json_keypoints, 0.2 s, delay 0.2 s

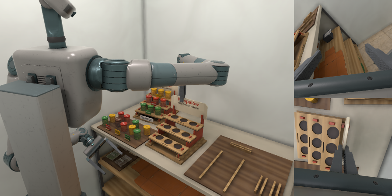R 619 -379 1131, 0 0 -100, 93 -36 0, 5. L 209 -79 869, -15 -89 -44, -78 38 -50, 128. Base. Camera -537 -611 1629, 85 35 -38, 37 -93 -2
{"right": {"points": [618.6, -379.1, 1250.8, 606.7, -374.8, 1130.8, 630.3, -384.0, 1130.8]}, "left": {"points": [227.2, 26.9, 921.8, 151.6, -51.1, 831.9, 266.5, -107.6, 906.1]}, "base": [0.0, 0.0, 0.000]}

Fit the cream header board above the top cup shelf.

{"right": {"points": [618.4, -380.5, 1239.8, 609.7, -376.3, 1119.8, 628.4, -383.6, 1119.9]}, "left": {"points": [227.4, 26.7, 921.6, 151.8, -51.3, 831.8, 266.8, -107.8, 905.9]}, "base": [0.1, 0.1, 0.000]}
